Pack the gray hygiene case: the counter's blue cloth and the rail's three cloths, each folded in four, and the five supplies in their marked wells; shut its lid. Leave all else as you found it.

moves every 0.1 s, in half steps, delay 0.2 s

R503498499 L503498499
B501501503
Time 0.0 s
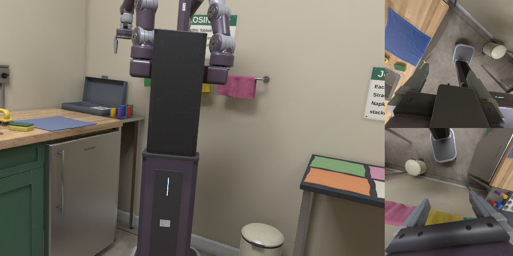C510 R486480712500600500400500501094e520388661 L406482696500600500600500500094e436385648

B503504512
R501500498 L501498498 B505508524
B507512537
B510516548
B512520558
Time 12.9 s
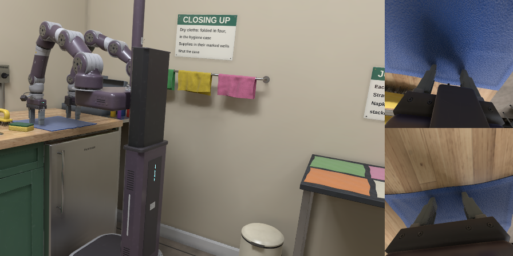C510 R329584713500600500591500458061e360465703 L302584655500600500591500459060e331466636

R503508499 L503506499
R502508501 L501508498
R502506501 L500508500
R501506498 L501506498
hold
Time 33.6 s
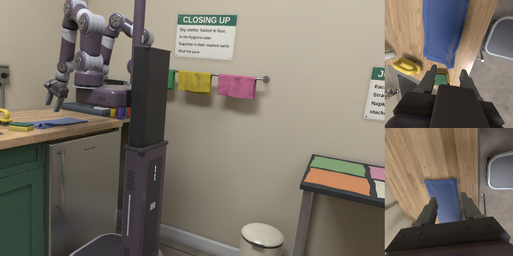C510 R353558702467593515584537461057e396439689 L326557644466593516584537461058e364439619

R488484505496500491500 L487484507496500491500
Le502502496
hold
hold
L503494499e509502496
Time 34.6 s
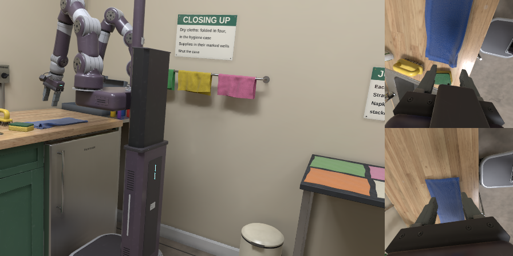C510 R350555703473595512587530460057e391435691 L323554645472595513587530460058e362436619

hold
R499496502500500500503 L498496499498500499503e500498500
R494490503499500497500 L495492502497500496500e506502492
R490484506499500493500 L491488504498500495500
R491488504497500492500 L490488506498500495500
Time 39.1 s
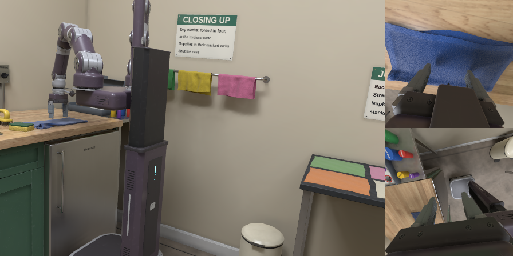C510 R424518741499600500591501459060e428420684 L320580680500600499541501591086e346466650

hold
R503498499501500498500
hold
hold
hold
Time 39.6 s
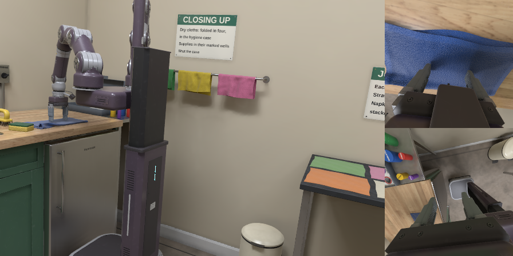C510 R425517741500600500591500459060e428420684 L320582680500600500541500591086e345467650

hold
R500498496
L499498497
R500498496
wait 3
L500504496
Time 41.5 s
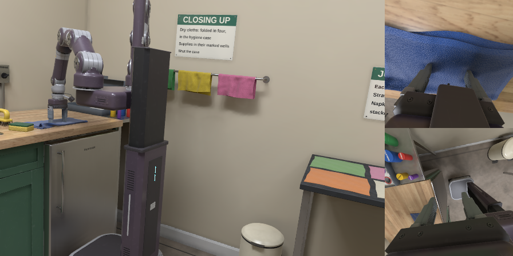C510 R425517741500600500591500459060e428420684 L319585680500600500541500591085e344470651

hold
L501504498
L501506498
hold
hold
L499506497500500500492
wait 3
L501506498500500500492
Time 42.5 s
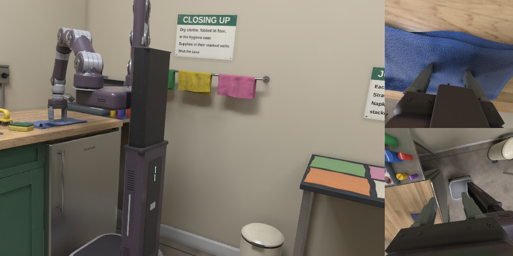C510 R425517741500600500591500459060e428420684 L319585680500600500541500591077e344470651

hold
hold
hold
L502506496500500500492
hold
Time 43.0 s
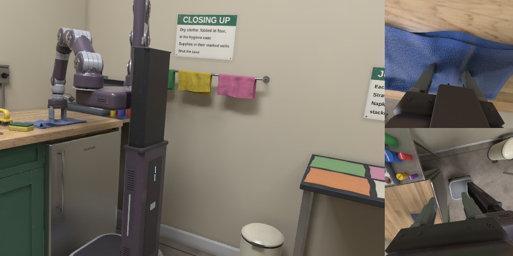C510 R425517741500600500591500459060e428420684 L319585680500600500541500591069e344470651

hold
hold
L502506496500500500492
hold
hold
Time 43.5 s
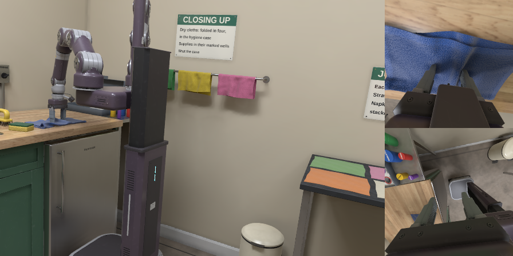C510 R425517741500600500591500459060e428420684 L319585680499600500541500591054e344470651

hold
L502506496498500499492
hold
hold
hold
L502506496501500498492
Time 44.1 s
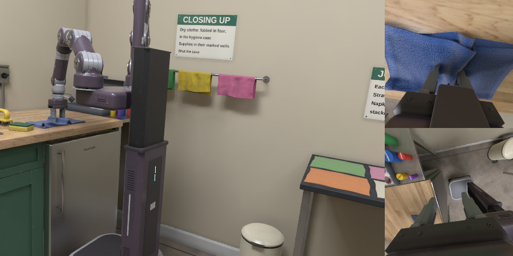C510 R425517741500600500591500459060e428420684 L319585680500600500541501591046e344470651

hold
L500506496500500500500
hold
L501506498500500500492
hold
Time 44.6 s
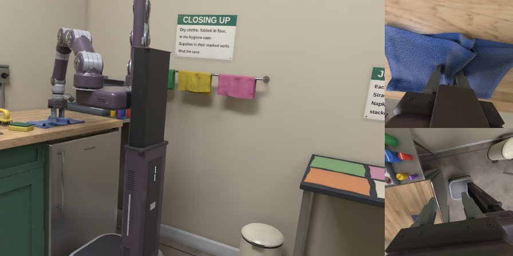C510 R425517741500600500591500459060e428420684 L319585680500600500542500591038e344470651

hold
R499498497
L500506496500500500492
hold
hold
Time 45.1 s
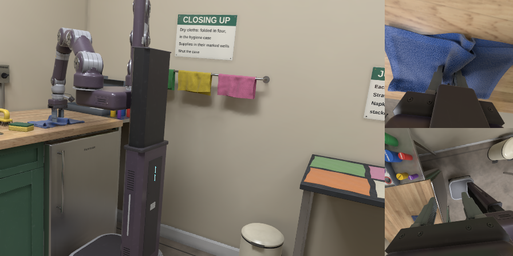C510 R425517741500600500591500459060e428420684 L319585680500600500542500591023e344470651

hold
L502506496500500500492
hold
hold
hold
L502506496498500499492
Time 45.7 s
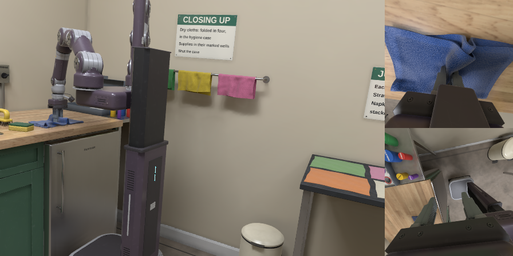C510 R425517741500600500591500459060e428420684 L319585680499600500542500591017e344470651

hold
hold
hold
L502506496500500500493
hold
L500506496501500498494
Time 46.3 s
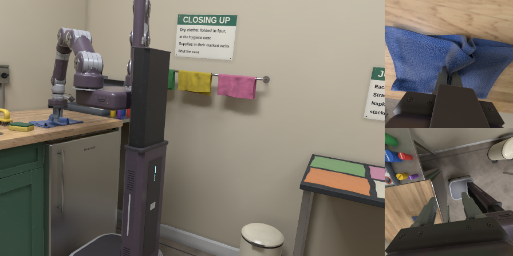C510 R425517741500600500591500459060e428420684 L319585680500600500542500591011e344470651

L500506496501500498494
L502506496500500500494
hold
hold
hold
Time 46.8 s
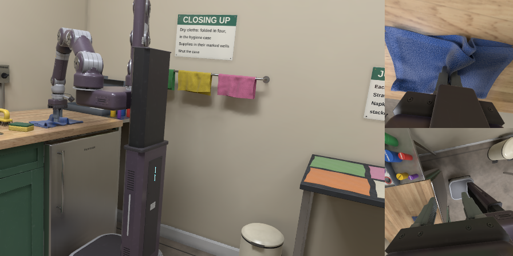C510 R425517741500600500591500459060e428420684 L319585680499600500541500591011e344470651

L502492496
L500476496
L499458497
L499442497
L501434498
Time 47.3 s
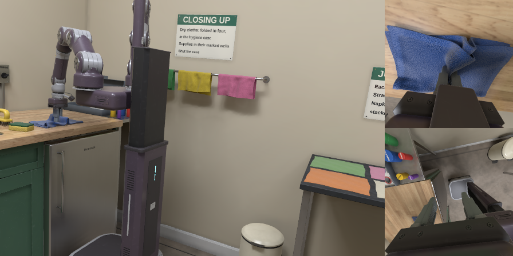C510 R425517741500600500591500459060e428420684 L319582680500600500541500591011e345467650

L500432500
L497432501500508500500
L492432503500516500500
L488432505501524503500
L484432510501528503500
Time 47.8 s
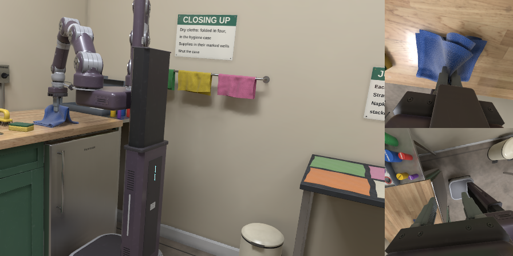C510 R425517741500600500591500459060e428420684 L319565681499600500545500590011e349455645

L483440511500530504500
L483452511500530504500
L486464513501532507500
L489472512501534507500
L491476513500536509500
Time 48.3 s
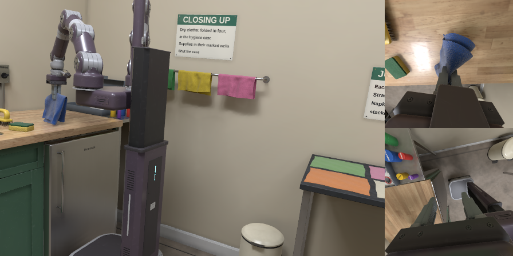C510 R425517741500600500591500459060e428420684 L314550684496600501565502576011e352449642

L491478513498534508500
L493480514498534508500
L494482515500534509500
L495484518500536509500
L493484517500536509500
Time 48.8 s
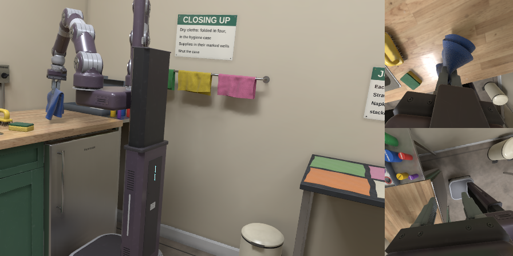C510 R425517741500600500591500459060e428420684 L312545688489599502585508553011e354448642

L493486517500534509500
L495488518500534509500
L495490518500534509500
L493490519500534509500
L491492518498534508500
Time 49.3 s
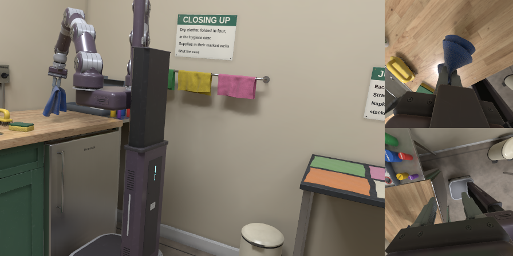C510 R425517741500600500591500459060e428420684 L310542693483598506596515524011e355447643

L492494516497534510500
L492494516496532512500
L491494518495532513500
L491494518495534513500
L489494517495534513500
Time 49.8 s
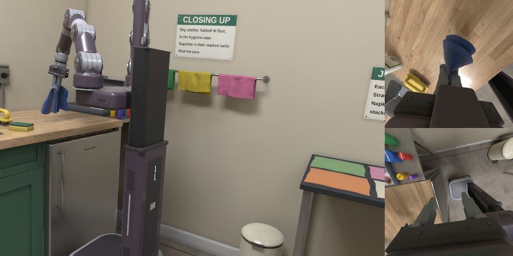C510 R425517741500600500591500459060e428420684 L308540698478597509597522498010e355448645

L488494519496532512500
L488494519496532512500
L491496513497526510500
L495498509498520508500
L498498504
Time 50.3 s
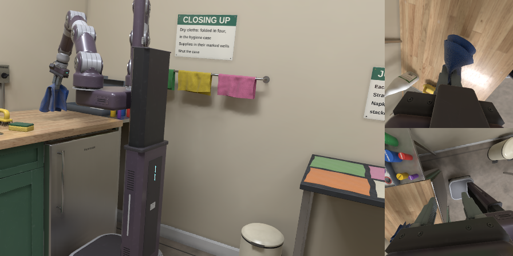C510 R425517741500600500591500459060e428420684 L305539704470595513589532467010e356450647

hold
L501496498501502503500
hold
L502498496
hold
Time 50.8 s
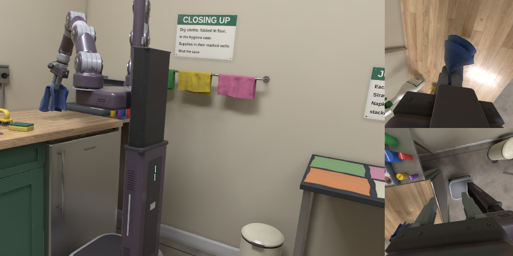C510 R425517741500600500591500459060e428420684 L304539705468594514585535461010e356450647

hold
hold
hold
hold
hold
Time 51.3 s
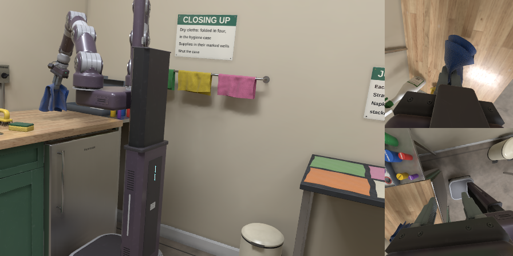C510 R425517741500600500591500459060e428420684 L304539705468594514585535461010e356450647

hold
hold
hold
hold
hold
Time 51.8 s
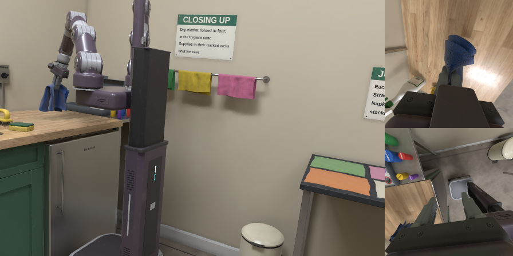C510 R425517741500600500591500459060e428420684 L304539705468594514585535461010e356450647

hold
hold
hold
hold
hold
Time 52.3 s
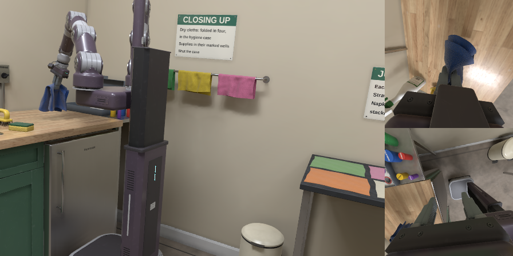C510 R425517741500600500591500459060e428420684 L304539705468594514585535461010e356450647

hold
hold
hold
hold
hold
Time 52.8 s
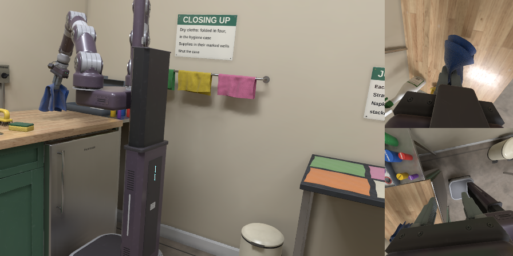C510 R425517741500600500591500459060e428420684 L304539705468594514585535461010e356450647

hold
R502490496e500492500 L499490497e499492502
R502476496e500478500 L499476497e499478502
R502458496e500464500 L502458496e500462500
R502448496e500456496 L502446496e501454498
R502444496e500456496 L502442496e501452498
R500450496e501456498 L502448496e500456500
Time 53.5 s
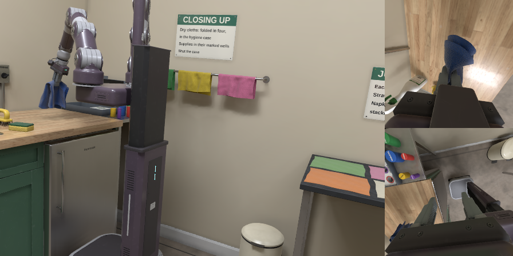C510 R425510741500600500591500459060e428414683 L304532705468594514585535461010e356443647

R500454496e500456500 L501454498e499456502
R501464498e499456506 L499464497500502500500e496460503
R501478498e500466509 L499478497e495472504
hold
L502498496
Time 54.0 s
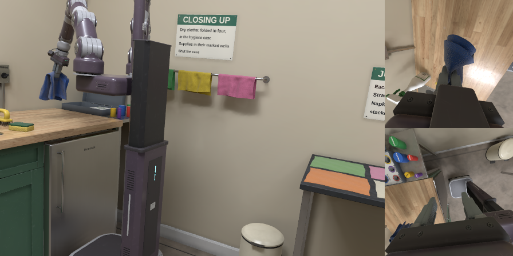C510 R425500741500600500591500459060e428403684 L304522705469594514585534461010e356433647

hold
hold
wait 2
L498498495 B500500499
L497498492500500500500 B500500498
L497498489500498500500 B499500496
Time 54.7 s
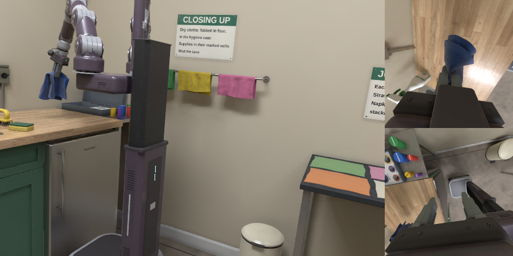C510 R425500741500600500591500459060e428403684 L304522705469594514585534461010e356432647

L493496487 B499500494
L492496485499498502500 B499499492
L490496481499498502500 B499499491
L488498480499496502500 B499499490
L487498477500496500500 B499499489
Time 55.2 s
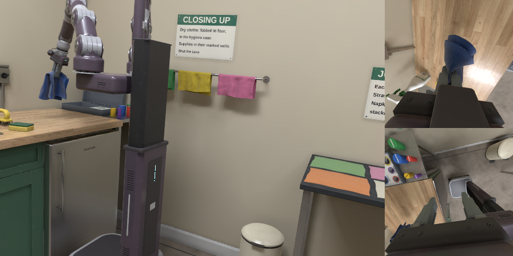C510 R427500741500600500590500457060e430403684 L304522705469594514586534461010e355432648

L484498474500496500500 B498499487
L483498473500496500500 B498499486
L482496470501494503500 B498499484
L480496469501494503500 B498499483
L479498467499494502500 B497499482
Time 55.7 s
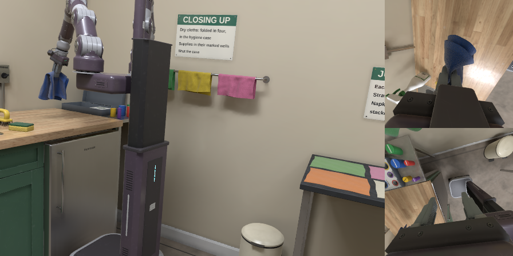C510 R433500741500600500588500453060e433403683 L304522705469594514586534461010e355431648

L478498464500494500500 B497499481
L475498462500492500500 B497499480
L475496462499492502500 B497499479
L474498459499492502500 B497498478
L474498459500492500500 B497498477
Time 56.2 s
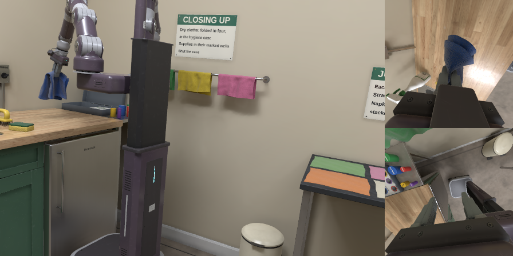C510 R442500739500600500585500447060e438403682 L304522704469594514586534462010e355429649

L472498458500492500500 B497498477
L471496456499492502500 B497499476
L470496453499490502500 B497499475
L469498455499490502500 B497498475
L469498455500490500500 B497498475
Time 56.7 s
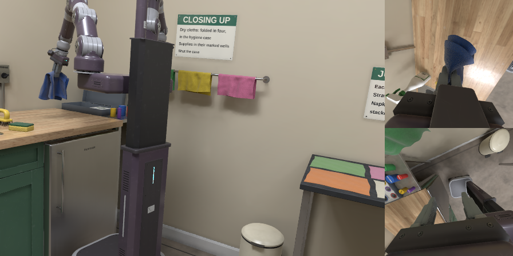C510 R452500738500600500580500440060e444403681 L304522704469594514585534461010e355427650

L469498455500492500500 B497498474
L469498455499492502500 B496499474
L469498452499490502500 B496498474
L469496452499490502500 B496498475
L470496453500490500500 B497498475
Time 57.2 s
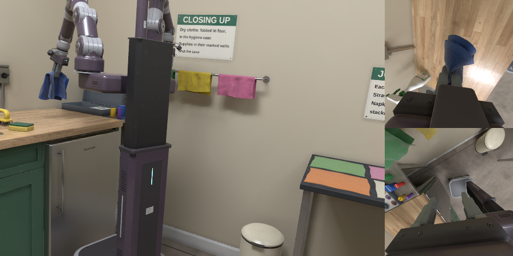C510 R464500734500600500574500433060e450403679 L304522704469594514585534461010e355426652

L471498456500490500500 B497499475
L469498455499490502500 B497499474
L468498457499492502500 B497498475
L470498457499492502500 B497498476
L474498459499492502500 B497498477
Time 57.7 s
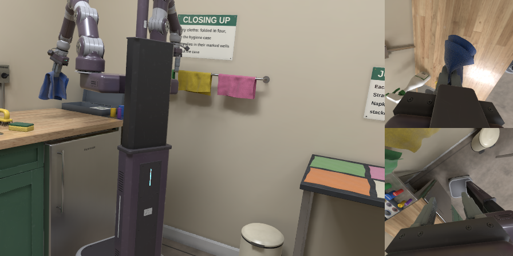C510 R475500730500600500567500426060e456403676 L304522704469594514586534462010e355424653

L474498459499492502500 B497499477
L473496461500492500500 B497499478
L475498462500492500500 B497499479
L475498462500494500500 B497498480
L477498466499494502500 B497498481
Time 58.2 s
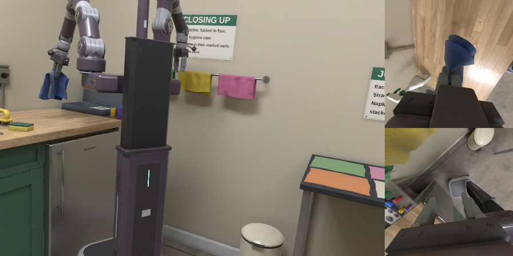C510 R484500725500600500561500421060e461403673 L304522704469594514586534462010e355423654

L480498469499494502500 B498499483
L481498472499494502500 B498499484
L481498472500494500500 B498499485
L482498475500496500500 B498499485
L485498477499496502500 B498499487
